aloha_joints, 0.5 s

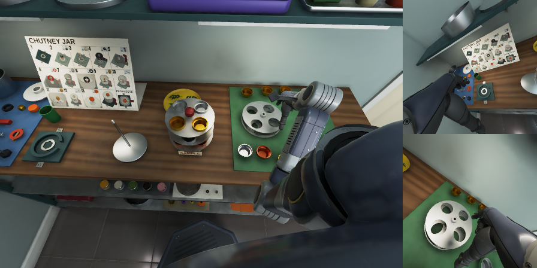R joints 46 16 2 111 10 -91 -14, 384 -469 123, 0 0 -100, 86 -50 0, 72, tips 15 -12 123, 15 105 124, 6 44 75, -10 40 66, -22 39 60. L joints 69 87 -48 94 76 -97 19, 485 367 394, 0 0 -100, -100 0 0, 96, tips 15 12 123, 21 -106 124, 4 -106 125, -13 -107 122, -28 -104 102. Torso joints 648. Base. Head -22 57. Camera 98 -26 656, 50 -21 -84, -38 -92 0
[1.199, 1.527, -0.842, 1.648, 1.322, -1.697, 0.324, 1.00, 0.015, 0.012, 0.123, 0.021, -0.106, 0.124, 0.004, -0.106, 0.125, -0.013, -0.107, 0.122, -0.028, -0.104, 0.102, 0.803, 0.279, 0.029, 1.935, 0.172, -1.589, -0.247, 0.75, 0.015, -0.012, 0.123, 0.015, 0.105, 0.124, 0.006, 0.044, 0.075, -0.010, 0.040, 0.066, -0.022, 0.039, 0.060, 0.648, 0.000, 0.000, 0.000, -0.391, 0.995]

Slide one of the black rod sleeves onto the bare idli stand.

[1.200, 1.527, -0.842, 1.649, 1.323, -1.698, 0.324, 1.00, 0.015, 0.012, 0.123, 0.021, -0.106, 0.124, 0.004, -0.106, 0.125, -0.013, -0.107, 0.122, -0.028, -0.104, 0.102, 0.884, 0.210, 0.091, 1.974, 0.294, -1.603, -0.389, 0.54, 0.015, -0.001, 0.125, 0.015, 0.087, 0.125, 0.007, 0.044, 0.075, -0.010, 0.040, 0.067, -0.021, 0.039, 0.060, 0.648, 0.000, 0.000, 0.000, -0.392, 0.996]
